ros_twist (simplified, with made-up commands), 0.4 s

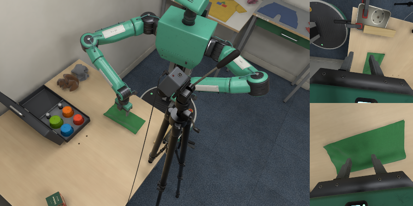R 527 -177 67, -1 -1 -100, 22 98 -1, 54. L 419 109 224, 7 -16 -98, 99 -13 9, 43. Base. Camera 1292 260 1418, -56 -17 -81, -43 90 11

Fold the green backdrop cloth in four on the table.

right_twist: {linear: {x: 0.015, y: 0.021, z: -0.063}, angular: {x: 0.00, y: 0.01, z: 0.24}}
right_gripper: {position: 0.054}
left_twist: {linear: {x: -0.010, y: 0.034, z: 0.035}, angular: {x: -0.02, y: 0.08, z: 0.01}}
left_gripper: {position: 0.043}
cmd_vel: {linear: {x: 0.000, y: 0.000}, angular: {z: 0.000}}
